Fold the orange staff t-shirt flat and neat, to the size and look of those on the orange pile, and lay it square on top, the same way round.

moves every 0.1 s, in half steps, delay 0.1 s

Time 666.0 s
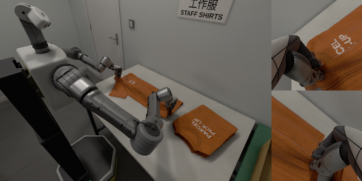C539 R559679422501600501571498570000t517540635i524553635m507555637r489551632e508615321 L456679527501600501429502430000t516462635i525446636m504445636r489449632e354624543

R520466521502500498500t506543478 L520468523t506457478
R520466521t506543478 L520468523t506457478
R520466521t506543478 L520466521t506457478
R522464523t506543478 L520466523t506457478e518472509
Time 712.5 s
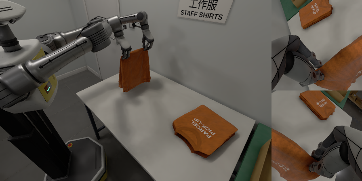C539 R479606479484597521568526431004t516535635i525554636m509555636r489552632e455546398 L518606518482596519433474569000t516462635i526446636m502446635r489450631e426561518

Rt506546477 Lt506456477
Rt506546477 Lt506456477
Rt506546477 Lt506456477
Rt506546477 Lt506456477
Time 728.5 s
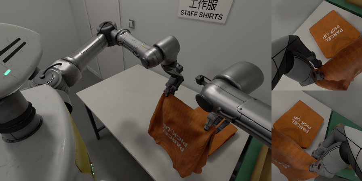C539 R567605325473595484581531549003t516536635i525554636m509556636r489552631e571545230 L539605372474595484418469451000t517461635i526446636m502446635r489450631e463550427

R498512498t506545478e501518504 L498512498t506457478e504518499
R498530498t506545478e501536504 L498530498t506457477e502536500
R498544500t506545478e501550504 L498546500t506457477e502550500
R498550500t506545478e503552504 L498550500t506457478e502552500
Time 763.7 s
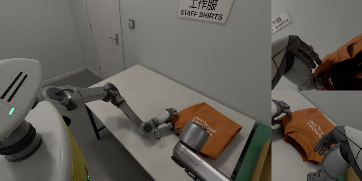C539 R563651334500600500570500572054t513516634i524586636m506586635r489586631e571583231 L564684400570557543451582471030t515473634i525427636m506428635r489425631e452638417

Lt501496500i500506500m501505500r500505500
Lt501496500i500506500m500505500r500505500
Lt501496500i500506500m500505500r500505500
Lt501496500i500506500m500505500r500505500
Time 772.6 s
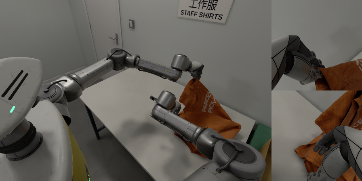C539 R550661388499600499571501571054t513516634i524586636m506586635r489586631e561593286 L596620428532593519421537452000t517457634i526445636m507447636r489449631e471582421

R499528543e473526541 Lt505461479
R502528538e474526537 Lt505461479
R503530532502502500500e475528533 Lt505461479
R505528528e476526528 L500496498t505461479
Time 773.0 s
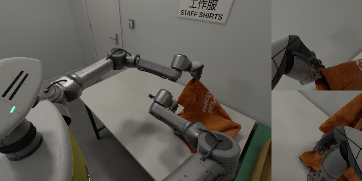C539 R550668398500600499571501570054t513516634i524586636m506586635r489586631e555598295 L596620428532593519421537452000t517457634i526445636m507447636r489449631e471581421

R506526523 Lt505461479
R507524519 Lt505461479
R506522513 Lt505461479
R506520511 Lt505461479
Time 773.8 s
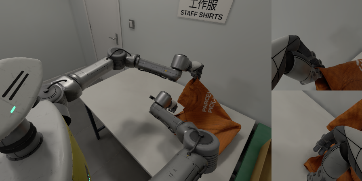C539 R553677406500600499572501569054t513516634i524586636m506586635r489586631e549605302 L596620428532593519421537452000t517457634i526445636m507447636r489449631e471581420

Lt505461479
Lt505461479
L497498496t505461479
L497498494t505461479
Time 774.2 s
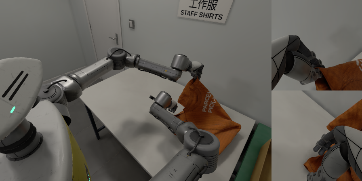C539 R553677406500600500572500569054t513516634i524586636m506586635r489586631e549605302 L596620428532593519421537452000t517457634i526445636m507447636r489449631e471581420

R499498496 Lt505461479
Lt505461479
Lt505461479
Lt505461479
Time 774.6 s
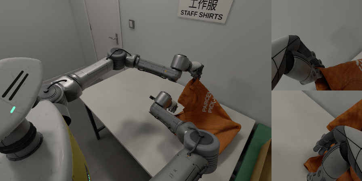C539 R553677406500600500572500569054t513516634i524586636m506586635r489586631e549605302 L596620428532593519421537452000t517457634i526445636m507447636r489449631e471581421

Lt505461479
Lt505461479
Lt505461479
Lt505461479
Lt505461479
Lt505461479
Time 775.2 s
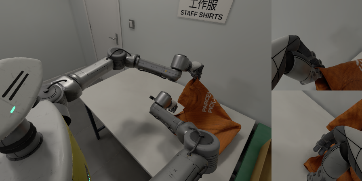C539 R553677406500600500572500569054t513516634i524586636m506586635r489586631e549605302 L596620428532593519421537452000t517457634i526445636m507447636r489449631e471581421

R502498498500502500500t501504500i500497500m500498500r500498500 Lt505461479
R506500499500504500500t501506500i500495500m500495500r500495500 Lt505461479
R511504502500506498500 Lt505461479
R515508504500506498500t500506499i500497499m500499499r500496500 Lt505461479
R517512503498508498500t500499500i500499500m500499500r499500500 Lt505461479
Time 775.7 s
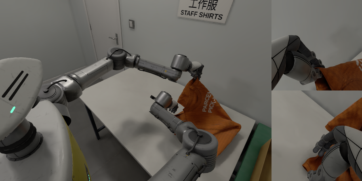C539 R555678407500600499574500567044t514521634i524581636m506581635r489582631e548606302 L596620428532593519421537452000t517457634i526445636m507447636r489449631e471581421

R517514503498510498500t500504500i500497500m500498500r500499500 Lt505461479
R517518503497510496500t501514498i500491499m500495500 Lt505461479
R515522504499510496500t500499500i501500500m500499500 Lt505461479
R514526502497510496500t499496500i500502500 Lt505461479
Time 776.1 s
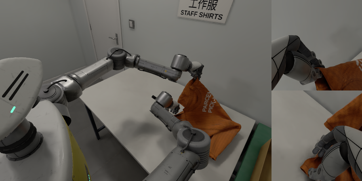C539 R559682408502600497578501562031t515530633i524575635m506578635r489581631e545608305 L596620428532593519421537452000t517457634i526445636m507447636r489449631e471581421

R512528500498510498500 Lt505461479
R512528498498510498500e471520523 Lt505461479
R508528497499510496500e473518521 Lt505461479
R504524497499510496500 Lt505461479
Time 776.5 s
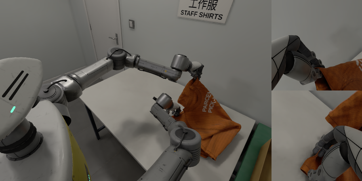C539 R562688409502600495583501556041t514522634i524579635m506580635r489581631e540612309 L596620428532593519421537452000t517457634i526445636m507447636r489449631e471581421

R501522496500508498500 Lt505461479
R501518496500506498500 Lt505461479
Lt505461479
Lt505461479
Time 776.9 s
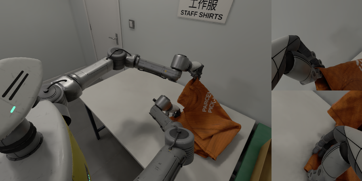C539 R562693409504600495586500552041t514522634i524579635m506580635r489581631e537615311 L596620428532593519421537452000t517457634i526445636m507447636r489449631e471581421

R499496496500500500500 Lt505461479
Lt505461479
Lt505461479
Lt505461479
R499500496 Lt505461479
R499502496 Lt505461479
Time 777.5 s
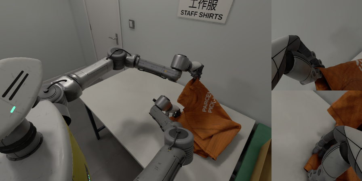C539 R562693409504600494586500552041t514522634i524579635m506580635r489581631e536615311 L596620428532593519421537452000t517457634i526445636m507447636r489449631e471581421

R499504496 Lt505461479
R499504496 Lt505461479
R497504496 Lt505461479
R497502496 Lt505461479
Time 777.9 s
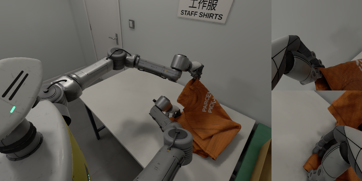C539 R562694409504600494586500552041t514522634i524580635m506580635r489581631e536616312 L596620428532593519421537452000t517457634i526445636m507447636r489449631e471581421

R497502496 Lt505461479
Lt505461479
Rm500500501 Lt505461479
R499500496 Lt505461479
R499502496 Lt505461479
Lt505461479
Lt505461479
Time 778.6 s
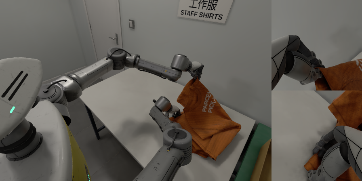C539 R562695409504600495586499552041t514522634i524580635m506579635r489581631e535617312 L596620428532593519421537452000t517457634i526445636m507447636r489449631e471581420

Lt505461479
Rm500501501 Lt505461479
Lt505461479
Lt505461479
Rm501502501 Lt505461479
Lt505461479
Lt505461479
Rt500501500i500499500m500499500r500499500 Lt505461479
Rt501504500i500496500m500495500r500496500 Lt505461479
Lt505461479
R497502494t501504500i500495500r500496500 Lt505461479
R497502494t501503500i500495500m500496500r500496500 Lt505461479
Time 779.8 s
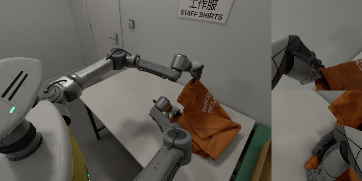C539 R563695409504600495586499552035t514525634i524577635m507576635r489578631e535617312 L596620428532593519421537452000t517457634i526445636m507447636r489449631e471581420

Rt501503500m500496500r500496500 Lt505461479
Rt501503500i500495500m500496501r500496500 Lt505461479
Rt501503500i500495500m500497501r500496500 Lt505461479
Rt501503500m500497501r500496500 Lt505461479
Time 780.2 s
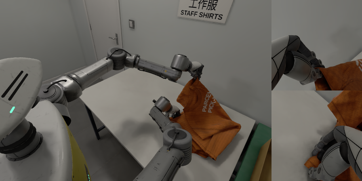C539 R562695409504600495586499552027t515528634i524571635m507571634r489573631e535617312 L596620428532593519421537452000t517457634i526445636m507447636r489449631e471581420

Rt501503500i500495500m500496500r500496500 Lt505461479
Rt501504500i500495500m500496500r500496500 Lt505461479
Ri500495500m500496500r500496500 Lt505461479
Rt501504500i500495500m500497501r499496500 Lt505461479
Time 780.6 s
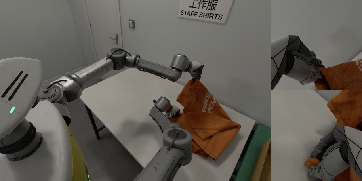C539 R562695409504600495586499552018t515532634i524565635m507567634r489568631e535617312 L596620428532593519421537452000t517457634i526445636m507447636r489449631e471581420

R497502496i500495500m500497501r499496500 Lt505461479
Rt501504500i500495500m500497501r500496500 Lt505461479
Ri500494500m500496501r500496500 Lt505461479
Rt501504501i500494500m500496501r500495500 Lt505461479
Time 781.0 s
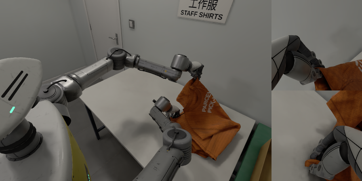C539 R562695409504600494586499552010t516535634i525560636m507562635r488564631e535617312 L596620428532593519421537452000t517457634i526445636m507447636r489449631e471581420

Rt501504500i500494499m500496501r500495500 Lt505461479
Rt501505500i500494498m500496500r500495500 Lt505461479
Rt501507500m500496501r500495500 Lt505461479
Rm500496500r500495500 Lt505461479
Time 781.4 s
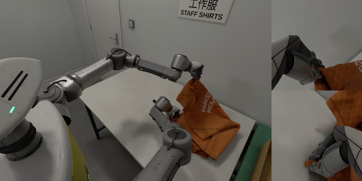C539 R562695409504600494585499552002t516538635i525554636m506557635r489558631e535617312 L596620428532593519421537452000t517457634i526445636m507447636r489449631e471581420

Rt501504499i499499500m500501500r500494500 Lt505461479
Rt502520493i497490497m500495498 Lt505461479
R499502494t504535485i495481492m499490496 Lt505461479
Rt506544477i493476488m499487494 Lt505461479
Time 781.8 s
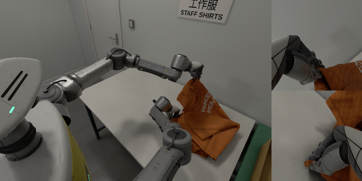C539 R562695409504600494585499552000t517539635i525554636m507556635r488553632e535617312 L596620428532593519421537452000t517457634i526445636m507447636r489449631e471581420

Rt506543477 Lt505461479
Rt506543477i494476488 Lt505461479
Rt506543477 Lt505461479
Rt506543477m499488494 Lt505461479
Rt506543477 Lt505461479
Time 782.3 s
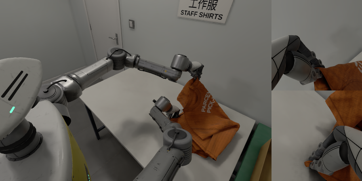C539 R562695409504600494586500552000t517541635i526553635m507554635r489552632e535617312 L596620428532593519421537452000t517457634i526445636m507447636r489449631e471581420

Rt506543477 Lt505461479
Rt506544477 Lt505461479
Rt506544477 Lt505461479
Rt506544477 Lt505461479
Rt506544477 Lt505461479
Rt506544477 Lt505461479
Rt506544477 Lt505461479
Rt506544477 Lt505461479
Rt506544477 Lt505461479
Rt506543477 Lt505461479
Rt506543477 Lt505461479
Rt506544477 Lt505461479
Rt506544477 Lt505461479
Rt506544477 Lt505461479
Rt506543477 Lt505461479
Rt506543476 Lt505461479
R497500496t506543477 Lt505461479
Rt506544477 Lt505461479
Rt506543477 Lt505461479
R499496496t506543476 Lt505461479
R498490498t506543476 Lt505461479
R494484501502500502500t506543477 Lt505461479
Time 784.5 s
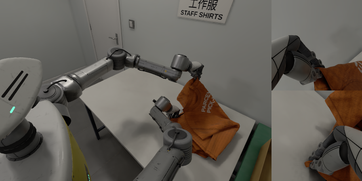C539 R562695408504600494586500552000t517541635i526553635m509555635r489552632e535617312 L596620428532593519421537452000t517457634i526445636m507447636r489449631e471581420

R490476504t506543477 Lt505461479
R492468503504500501500t506543477 Lt505461479
R492464503505500503500t506543477 Lt505461479
R492462503505500503500t506543477 Lt505461479
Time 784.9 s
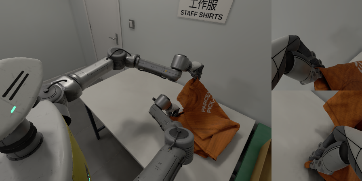C539 R561691410503600496585500552000t517541635i526553635m509555636r489552632e537614311 L596620428532593519421537452000t517457634i526445636m507447636r489449631e471581421

R491462506505500503500t506543477 Lt505461479
R491464506t506543477 Lt505461479
R492468503502500502500t506543477 Lt505461479
R494474503502500502500t506543477 Lt505461479
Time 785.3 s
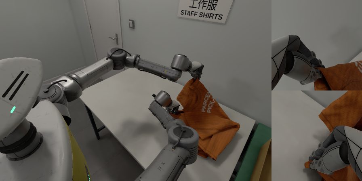C539 R560683412501600499585500552000t517541635i526553635m509555636r489552632e539611311 L596620428532593519421537452000t517457634i526445636m507447636r489449631e471581421

R498484500t506543477 Lt505461479
Rt506543477 Lt505461479
Rt506543477 Lt505461479
Rt506543477 Lt505461479
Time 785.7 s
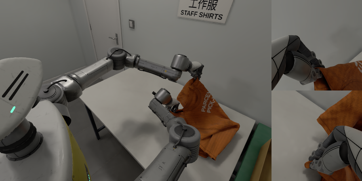C539 R559680413500600500585500552000t517541635i526553635m509555636r489552632e539609311 L596620428532593519421537452000t517457634i526445636m507447636r489449631e471581421

R497496496t506543477 Lt505461479
R497492496t506543477e495492505 L497492496t505461479
R497482496t506543477e497482505 L497482496t505461479e507490495
R499470496t506543477e496474503 L499470496t505461479e507478495
R499460496t506543477e496468503 L499460496t505461479e509468494
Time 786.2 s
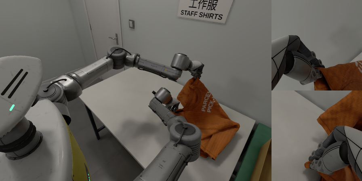C539 R559678413500600500585500552000t517541635i526553635m509555636r489552632e540607311 L596618428532593519421537452000t517457634i526445636m507447636r489449631e471580421

R499454496t506543477e496464503 L497452496t505461479e507464495
R497460496t506543477e494470503 L497458496t505461479e507470495
R497464496t506543477e494472503 L498464498t505461479e510472496
R497468496t506543477e492472503 L500468498t505461479e507474495
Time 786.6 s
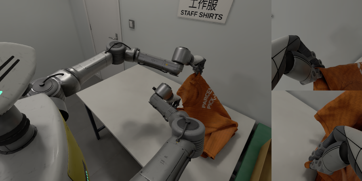C539 R559670413500600500585500552000t517541635i526553635m509555636r489552632e540600311 L596609428532593519421537452000t517457634i526445636m507447636r489449631e471572420

R499466496t506543477e492470503 L497466496t505461479e507472495
R499460496t506543477e494466503 L497460494t505461479e507468495
R497460496t506543477e494468503 L497462496t505461479e507468495
R497464496t506543477e492472503 L499464496t505461479e509472494
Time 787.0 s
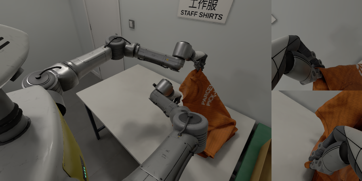C539 R559663413500600500585500552000t517541635i526553635m509555636r489552632e540593311 L596602428532593519421537452000t517457634i526445636m507447636r489449631e471565421

R499464496t506543477e492470503 L499464496t505461479e509470494
R499462496t506543477e492466503 L497460496t505461479e507466495
R499456496t506543477e494462503 L497456496t505461479e507462495
R497456496t506543477e494464503 L497456496t505461479e507464495
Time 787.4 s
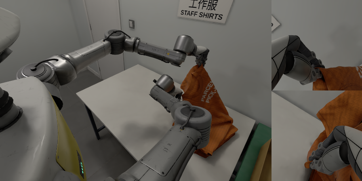C539 R559656413500600500585500552000t517541635i526553635m509555636r489552632e540585311 L596595428532593519421537452000t517457634i526445636m507447636r489449631e471558420

R499460496t506543477e493466505 L499460496t505461479e509468494
R499460496t506543477e493466505 L497460496t505461479e509468494
R499460496t506543477e494466503 L497460496t505461479e507466495
R497464496t506543477e494470503 L497462496t505461479e510468496
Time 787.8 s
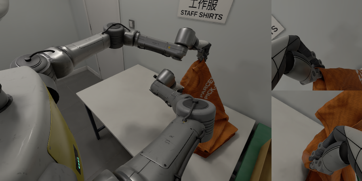C539 R559647413500600500585500552000t517541635i526553635m509555636r489551632e540577311 L596587428532593519421537452000t517457634i526445636m507447636r489449631e471550420

R497466496t506543477e492472503 L499464496t505461479e509472494
R497464496t506543477e492472503 L499464496t505461479e509472494
R499462496t506543477e492470503 L497464496t505461479e509470494
R499462496t506543477e492466503 L497462496t505461479e507468495
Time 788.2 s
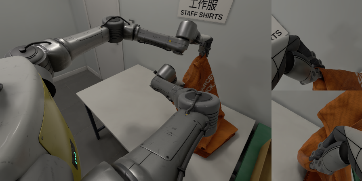C539 R559641413500600500585500552000t517541635i526553635m509555636r489551632e540570311 L596580428532593519421537452000t517457634i526445636m507447636r489449631e471543420

R499462496t506543477e493466505 L497460496t505461479e509468494
R497462496t506543477e492468503 L497462496t505461479e509468494
R497464494t506543477e492470503 L497464496t505461479e509470494
R497470494t506543477e491472506 L499468496t505461479e509472494
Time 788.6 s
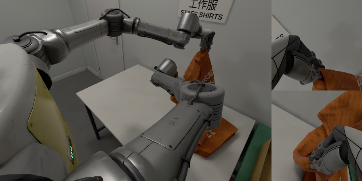C539 R559633413500600500585500552000t517541635i526553635m509555636r489551632e540563311 L596573428532593519421537452000t517457634i526445636m507447636r489449631e471536421

R499480496t506543477e489480506 L499480494t505461479e511480494
Rt506543477 Lt505461479e509494494
Rt506543477 Lt505461479
Rt506543477 Lt505461479
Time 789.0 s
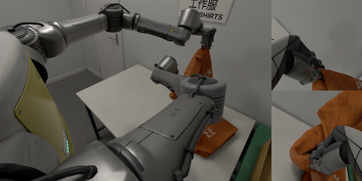C539 R559630413500600500585500552000t517541635i526553635m509555636r489551632e539558311 L596570428532593519421537452000t517457634i526445636m507447636r489449631e471531421

Rt506543477 Lt505461479
Rt506543477 Lt505461479
Rt506543477 Lt505461479
Rt506543477 Lt505461479
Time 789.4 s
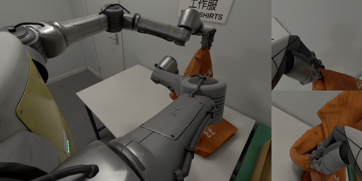C539 R559630413500600500585500552000t517541635i526553635m509555636r489551632e540558311 L596570428532593519421537452000t517457634i526445636m507447636r489449631e471531421

Rt506543477 Lt505461479
Rt506543477 Lt505461479
Rt506543477 Lt505461479
Rt506543477 Lt505461479
Rt506543477 Lt505461479
